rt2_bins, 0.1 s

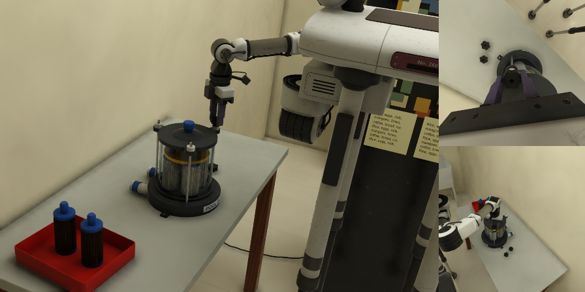R 544 -151 261, 0 0 -100, -79 62 0, 37. Base. Camera -6 1224 880, 32 -84 -43, -91 -40 9

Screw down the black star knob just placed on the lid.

0 128 128 128 128 128 128 146 128 128 128
